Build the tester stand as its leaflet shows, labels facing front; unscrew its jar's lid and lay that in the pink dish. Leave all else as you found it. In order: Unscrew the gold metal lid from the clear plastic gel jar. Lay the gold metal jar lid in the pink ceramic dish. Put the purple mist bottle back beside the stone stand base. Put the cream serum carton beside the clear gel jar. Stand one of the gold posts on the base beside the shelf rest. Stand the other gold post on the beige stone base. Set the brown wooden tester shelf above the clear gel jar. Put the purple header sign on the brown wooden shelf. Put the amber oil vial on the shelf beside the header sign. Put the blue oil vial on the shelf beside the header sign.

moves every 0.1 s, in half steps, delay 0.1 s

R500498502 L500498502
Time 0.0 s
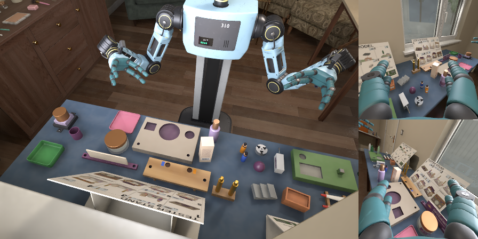C550 R449631413555514417427460445112t519434631i519566631m481566631r481434631e457676499 L605621382424513437436499577112t519566631i519434631m481434631r481566631e624675457

R500494502 L500494502
R500484502e500484500 L500482502e500484500
R500466502e500466500 L500466502e498468500
R500448502e500450500 L500448502e500450500
R501434504e495440497 L501434504e505440495
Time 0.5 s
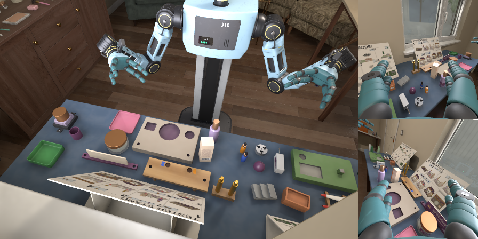C550 R449629413555514417427460445112t519434631i519566631m481566631r481434631e456674499 L605619382424513437436499577112t519566631i519434631m481434631r481566631e624673456

R500430502e493438495 L501430504e507438495
R500434502e495440497 L500434502e503440495
R500438502e498442498 L500438502e502440498
R500442502e502442500 L500442502e498442500
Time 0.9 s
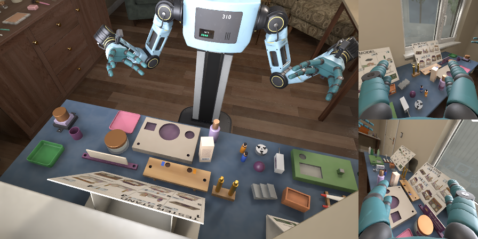C550 R449619413555514417427460445112t519434631i519566631m481566631r481434631e456665498 L605609382424513437436499577112t519566631i519434631m481434631r481566631e625663456

R500442502e502442500 L500442502e498442500
R500442502e500442500 L500442502e500442500
R500444502e500444502 L500444502e498444502
R500454502e507446505 L500452502e495448507
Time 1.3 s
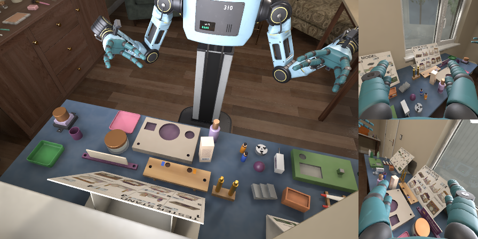C550 R449610413555514417427460445112t519434631i519566631m481566631r481434631e456656498 L605600382424513437436499577112t519566631i519434631m481434631r481566631e625654456

R500468502e509460504 Le493462507
hold
hold
L500496502
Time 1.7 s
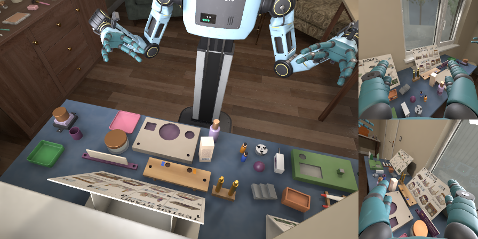C550 R449604413555514417427460445112t519434631i519566631m481566631r481434631e457649499 L605594382424513437436499577112t519566631i519434631m481434631r481566631e624648457

R500498502
hold
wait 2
L494496499498500502500
L484490489499502504500
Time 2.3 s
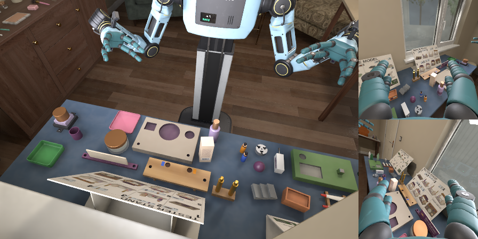C550 R449604413555514417427460445112t519434631i519566631m481566631r481434631e457649499 L605594382424513437436499577112t519566631i519434631m481434631r481566631e624647457

L467480476500504508500
L446470463498508513500e496492470
L424462453499510518500e493488461
L402452445500512522500e491486453
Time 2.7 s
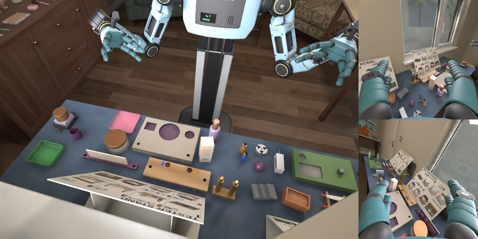C550 R449604413555514417427460445112t519434631i519566631m481566631r481434631e457649499 L601592379422510438438497578112t519566631i519434631m481434631r481566631e623647454

L379446441501514524500e487480443
L357440442501516524500e484476438
L335440446501518524500e481470432
L314444454502518524500e479464431
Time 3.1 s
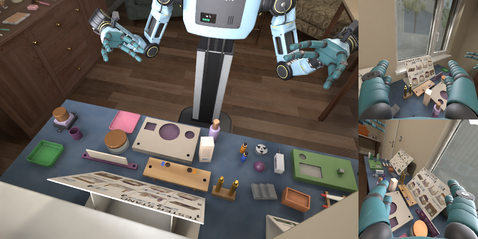C550 R449604413555514417427460445112t519434631i519566631m481566631r481434631e457649499 L584584369417501444445490583112t519566631i519434631m481434631r481566631e622644445

L298450465504518522500e478460429
L284462480503518518500e478454429
L279480495503516514500e481448430
L278500511501516508500e481444434
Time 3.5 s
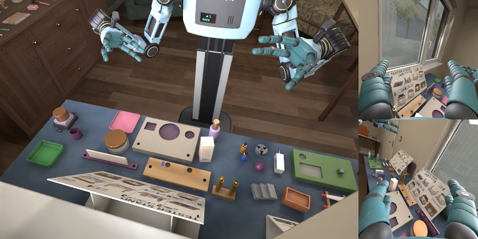C550 R449604413555514417427460445112t519434631i519566631m481566631r481434631e457649499 L550575360412491454456482588112t519566631i519434631m481434631r481566631e619635431

L287524526499514504500e484442438
L303550535496514501500e487438441
L325574541493514497500e492436447
L350594545493514495500e495436452
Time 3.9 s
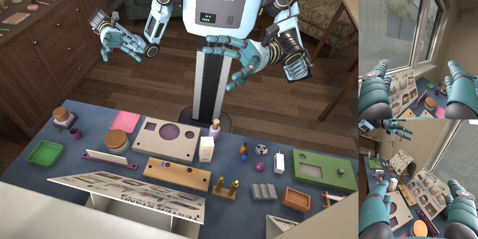C550 R449604413555514417427460445112t519434631i519566631m481566631r481434631e457649499 L520577362409489460463481591112t519566631i519434631m481434631r481566631e617629424

L380612543490512492500e498434458
L410622539488512490500e501436463
L439628532488512488500e506436466
L464630527488514488500
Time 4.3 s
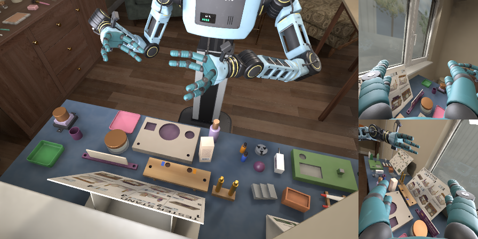C550 R449604413555514417427460445112t519434631i519566631m481566631r481434631e457649499 L498592367406491467468486594112t519566631i519434631m481434631r481566631e616619417

L488626521488514488500
L507616513490512488500
L520602508490512488500
L527586505492510487500
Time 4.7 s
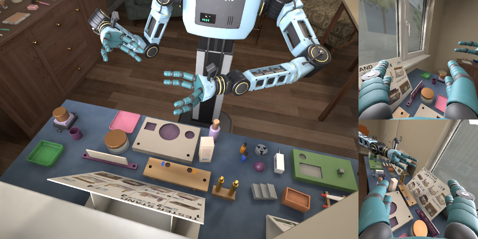C550 R449604413555514417427460445112t519434631i519566631m481566631r481434631e457649499 L493612371404494474474494596112t519566631i519434631m481434631r481566631e617611413

L527570503494510489500
L525554501
L518536501497504494500
L513520502
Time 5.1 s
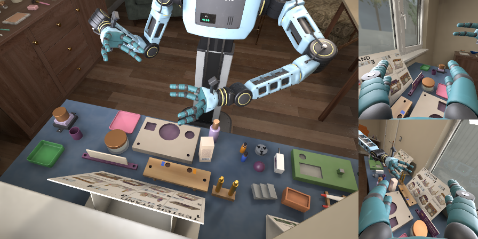C550 R449604413555514417427460445112t519434631i519566631m481566631r481434631e457649499 L497625371402499479479499598112t519566631i519434631m481434631r481566631e619605411

hold
hold
hold
hold
hold
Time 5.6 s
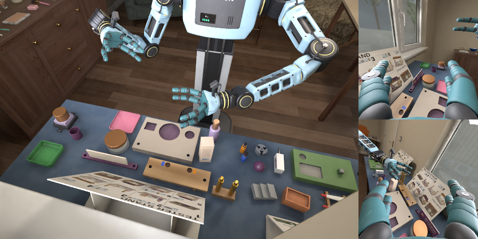C550 R449604413555514417427460445112t519434631i519566631m481566631r481434631e457649499 L498627371402500479479500598112t519566631i519434631m481434631r481566631e619604411

hold
L503496506
hold
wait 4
R497498496500504502500
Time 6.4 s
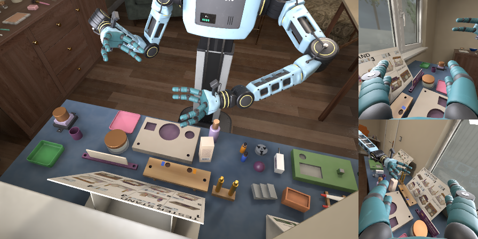C550 R449604413555514417427460445112t519434631i519566631m481566631r481434631e457649499 L498627371402500479479500598112t519566631i519434631m481434631r481566631e620604411

R487498484501510504500
R471498467500520508500e482490501
R452498448499530514500e470484504
R430496430498542523500e456476506
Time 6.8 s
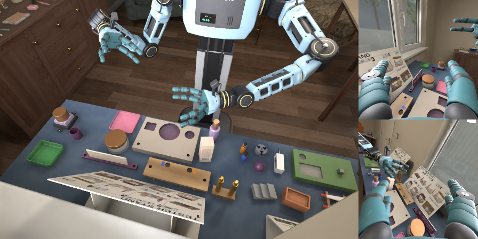C550 R446604409549516414425458449112t519434631i519566631m481566631r481434631e456649498 L498627371402500479479500598112t519566631i519434631m481434631r481566631e620604411

R409490419494552532500e448470506
R394480412488562545500e440464507
R382464412481568561500e432456509
R381444419470568577500e427448510
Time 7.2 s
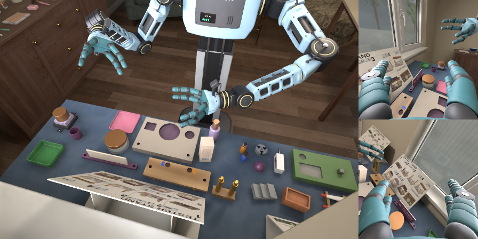C550 R432603396522519404423443471112t519434631i519566631m481566631r481434631e448644499 L498627371402500479479500598112t519566631i519434631m481434631r481566631e620604411

R393418429461562595500e423438513
R423396439452550615500e423428514
R472382448446532634500e423418513
R534384455445510653500e429414509
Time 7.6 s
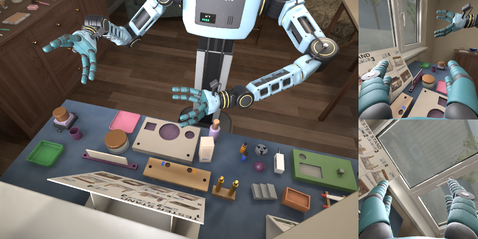C550 R415590383485499401456410508112t519434631i519566631m481566631r481434631e436635500 L498627371402500479479500598112t519566631i519434631m481434631r481566631e620604411

R604404456446486667500e438416495
R664432453448466677500e451426467
R704472451451452680500e466438437
R724520456457442681500e476442417
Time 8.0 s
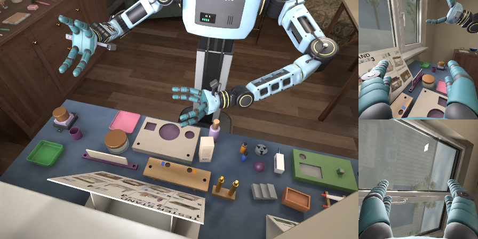C550 R429574376508461408536415539112t519434631i519566631m481566631r481434631e426622499 L498627371402500479479500598112t519566631i519434631m481434631r481566631e620604411

R718574467467436681500e483440410
R688626481479432681500e486432413
R636668499493430678500
R568696514509432675500
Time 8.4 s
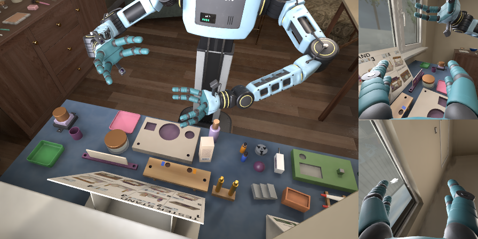C550 R467588371572488432568493573112t519434631i519566631m481566631r481434631e423612484 L498627371402500479479500598112t519566631i519434631m481434631r481566631e620604412

R493702528522436669500e495418432
R424688541534444660500e497414442
R370656555544456648500e499416449
R331616566552468635500e500418459
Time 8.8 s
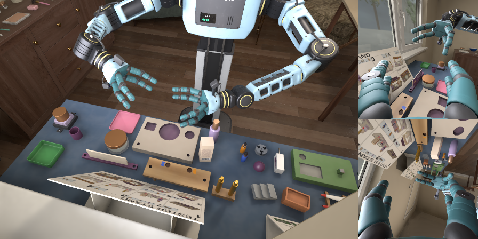C550 R461620376569560459529529591112t519434631i519566631m481566631r481434631e422600475 L498627371402500479479500598112t519566631i519434631m481434631r481566631e620604412

R314572574555478618500e503422471
R317534577554488602500
R333504576549494584500
R361486571544500569500
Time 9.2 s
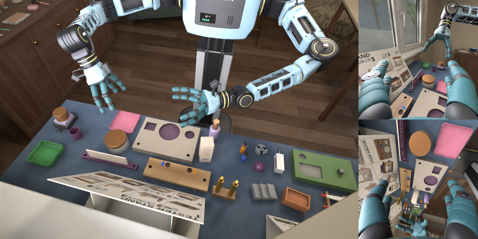C550 R435631386530593482507517598112t519434631i519566631m481566631r481434631e422591472 L498627371402500479479500598112t519566631i519434631m481434631r481566631e620604412

R393478559534502553500
R429480542525504536500e506472491
R460486526514502522500
hold
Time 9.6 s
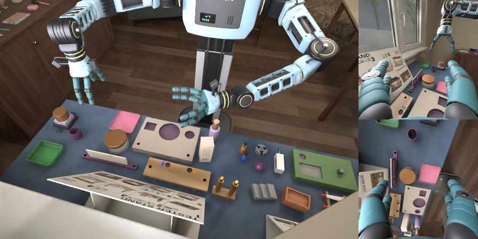C550 R417628394503600498506502600112t519434631i519566631m481566631r481434631e422585471 L498627371402500479479500598112t519566631i519434631m481434631r481566631e620604412

hold
hold
hold
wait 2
R507498503
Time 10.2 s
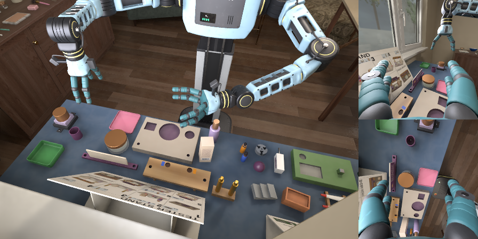C550 R416628395500600500506500600112t519434631i519566631m481566631r481434631e422584471 L498627371402500479479500598112t519566631i519434631m481434631r481566631e620604412

R507496503
hold
hold
hold
hold
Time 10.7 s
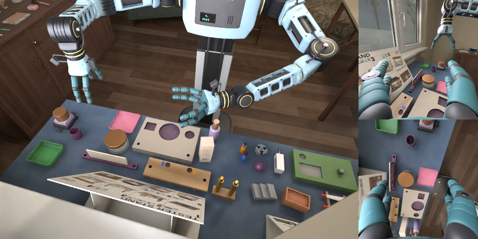C550 R416627395500600500506500600112t519434631i519566631m481566631r481434631e422584471 L498627371402500479479500598112t519566631i519434631m481434631r481566631e620604412

B504500500
B515502500
B527503500
B534504500
B534503500
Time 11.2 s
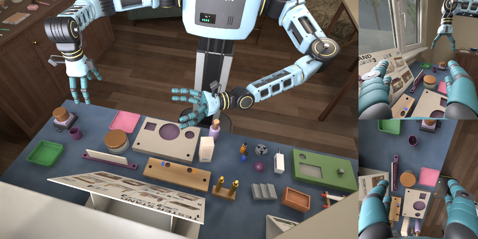C550 R415627391500600499506501600112t519434631i519566631m481566631r481434631e422584465 L497626367402500479479501598112t519566631i519434631m481434631r481566631e619604406

B526503500
B512501500
hold
hold
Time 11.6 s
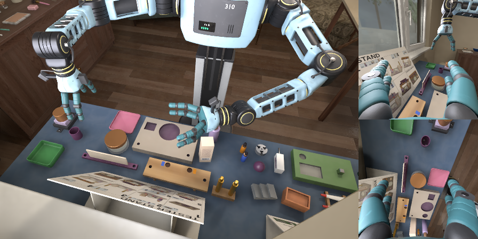C550 R414628377500600501505499600112t519434631i519566631m481566631r481434631e420584456 L496628353402500480480500598112t519566631i519434631m481434631r481566631e618604395

L501498506500500500500
hold
L500506490
hold
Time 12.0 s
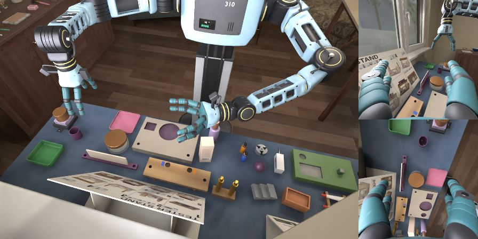C550 R414627380500600500506500600112t519434631i519566631m481566631r481434631e420584456 L496627356402500479479500598112t519566631i519434631m481434631r481566631e617604396

hold
hold
hold
hold
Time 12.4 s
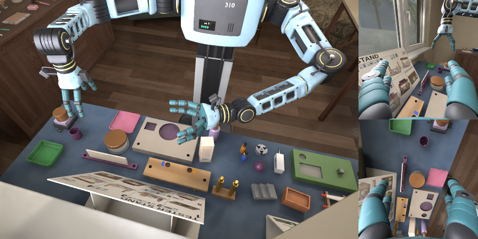C550 R414627380500600500506500600112t519434631i519566631m481566631r481434631e420584456 L496627356402500480480500598112t519566631i519434631m481434631r481566631e618604396

hold
R510518500 L502510502
R518538499 L503522504
R530574496 L501544504
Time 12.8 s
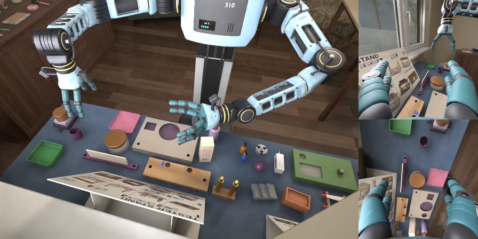C550 R414628379500600500506500600112t519434631i519566631m481566631r481434631e420584456 L496627355402500480480500598112t519566631i519434631m481434631r481566631e617604396

R541604490 L500560500
R549626489500502500500 L500562498
R553636488 L502550500
R555638488 L502530502
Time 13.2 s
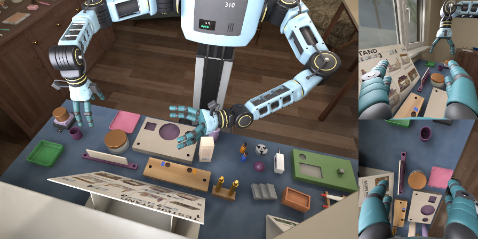C550 R419642378500600500506500600112t519434631i519566631m481566631r481434631e421589455 L496635355402500480480500598112t519566631i519434631m481434631r481566631e615607396

R553634490 L503516504500500500500
R545614491
R535588493
R524554498
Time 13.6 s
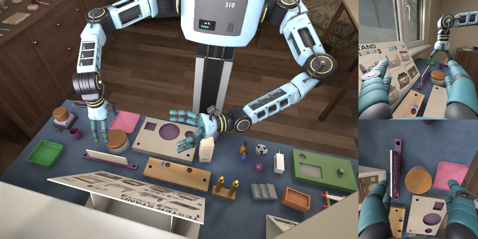C550 R427663376500600501507499600112t519434631i519566631m481566631r481434631e423596452 L496639355402500480480500598112t519566631i519434631m481434631r481566631e614609396

R512528500 L502498502
hold
hold
hold
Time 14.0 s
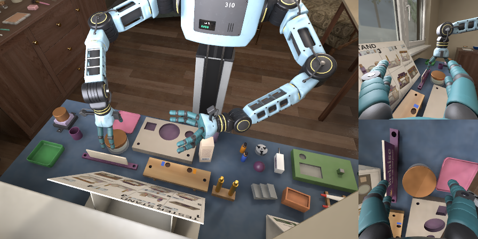C550 R430670376500600500507500600112t519434631i519566631m481566631r481434631e424599451 L496639355402500480480500598112t519566631i519434631m481434631r481566631e614609396

hold
hold
hold
R500498502
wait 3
R503510504t500505500i500495500m500495500r500505500
R503522504
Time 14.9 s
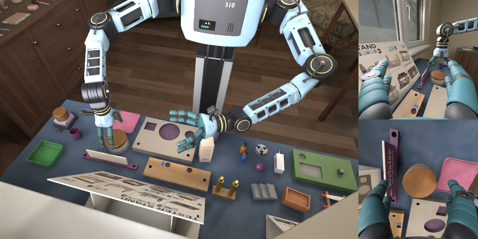C550 R429670376500600500507500600112t519434631i519566631m481566631r481434631e424599451 L496639355402500480480500598112t519566631i519434631m481434631r481566631e614609396

R503536504t500505500m500495500r500505500
R503542504t500505500i500496500m500496500r500504500
R503542504t500505500i500496500m500496500r500505500
R503536504500502500500t500504500i500496500m500496500
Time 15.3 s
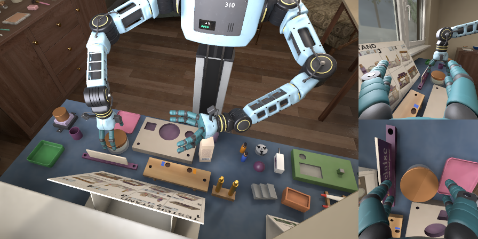C550 R429677376500600500507500600100t519442631i519559631m481559631r481441631e425602450 L496639355402500480480500598112t519566631i519434631m481434631r481566631e614609396

R503528504t500504500i500496500m500496500r500504500
R503520504t500504500i500496500m500496500r500504500
R500512502t500504500i500496500m500496500r500504500
Rt500504500i500496500m500496500r500504500
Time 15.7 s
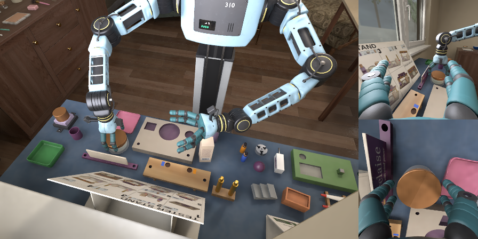C550 R430680376500600500507500600092t519447631i519555631m481555631r481445631e426603450 L496639355402500480480500598112t519566631i519434631m481434631r481566631e614609396

Rt500504500i500496500m500496500r500504500
Rt500504500i500496500m500496500r500504500
Rt500504500i500496500m500500499r500504500
Rt500504500i500496500m500501500r500504500
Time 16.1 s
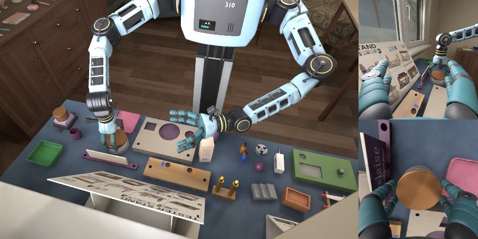C550 R429681376500600500507500600083t519452631i519551631m481551631r481450631e426603450 L496639355402500480480500598112t519566631i519434631m481434631r481566631e614609396

R502498502t500499500i500501500r500504500
Rt500499500i500501500r500504500
Rt500501500i500498500m500498500r500501500
Rt500514500i500479500m500478501r500520500
Rt500527497i500459495m500459496r500539494
Rt500535493i500447487m500447488r500551486
R502494502t500534494
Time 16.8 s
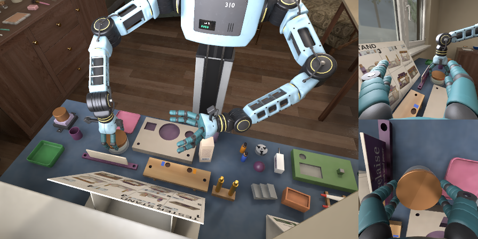C550 R430681376500600500508500600077t519455631i519548631m481549632r481454632e426603450 L496639355402500480480500598112t519566631i519434631m481434631r481566631e614609396

R502480502t499532494
R504464501
R515446495500502500500
R528434489500506500500
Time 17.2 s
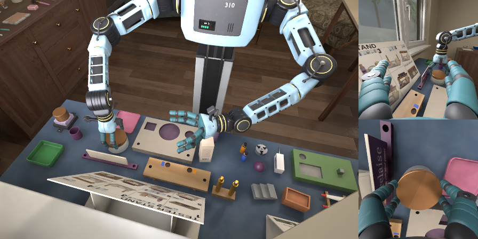C550 R430678376500600500508500600076t519456631i519548631m481549632r481455631e426603450 L496639355402500480480500598112t519566631i519434631m481434631r481566631e614609396

R549424479500510500500
R565416469500514502500
R580410462500518500500
R590406457500520500500
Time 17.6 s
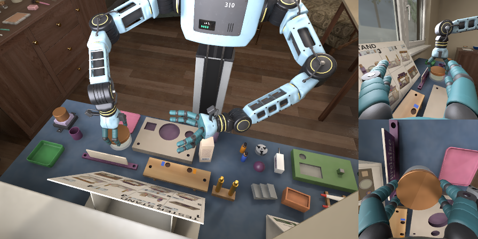C550 R438666372500600500514500599076t519456631i519548631m481549632r481455631e427598447 L496639355402500480480500598112t519566631i519434631m481434631r481566631e614609396

R595404454500522500500e538466440
R597404453500522500500e543466439
R597404453500522500500e549464438
R599404453500522500500e557464436
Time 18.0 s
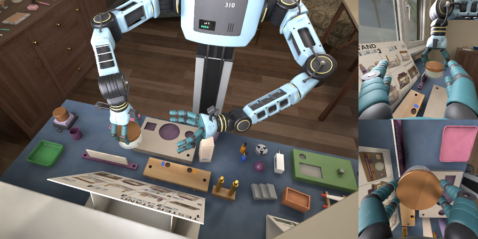C550 R451653366500600500525500597076t519456631i519548631m481549632r481455631e431595441 L496639355402500480480500598112t519566631i519434631m481434631r481566631e614609396

R599404453500522500500e563460437
R599404453500522500500
R597404453500522500500
R593408456500520500500
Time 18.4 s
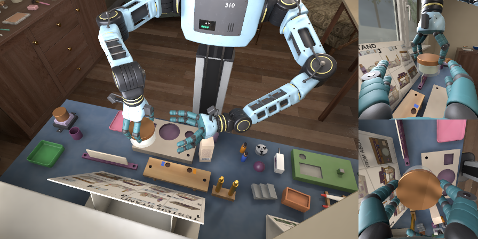C550 R466638358500600501536499593076t519456631i519548631m481549632r481455631e440589432 L496639355402500480480500598112t519566631i519434631m481434631r481566631e614609396

R579422465498518500500
R560440474498518500500
R538464487498540500500
R517480495498568500500
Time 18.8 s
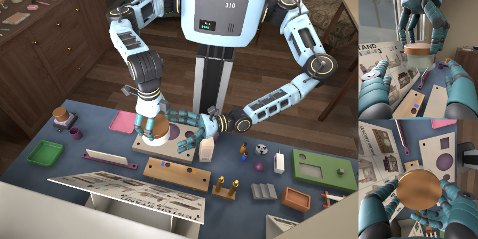C550 R479627352500600501546500589076t519456631i519548631m481549632r481455631e451583424 L496639355402500480480500598112t519566631i519434631m481434631r481566631e614609396

R506492501498602500500
R500496502498624500500
R501496504500640500500
R501496504500646500500
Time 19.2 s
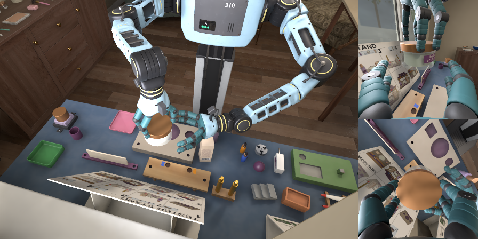C550 R480626352499600500585501553076t519456631i519548631m481549632r481455631e454582423 L496639355402500480480500598112t519566631i519434631m481434631r481566631e614609396

R501496504500648500500
R501498504500646500500
R501498504498634500500
R501498504498618500500
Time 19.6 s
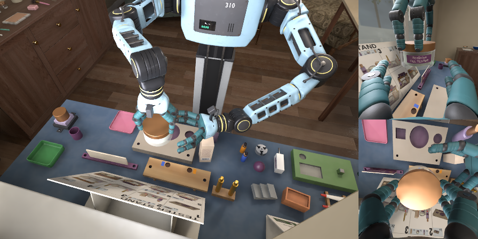C550 R480626352499600501597501477076t519456631i519548631m481549632r481455631e454582423 L496639355402500480480500598112t519566631i519434631m481434631r481566631e614609396

R501496504498580500500
R501496504500546498500
R501496504500518498500
hold
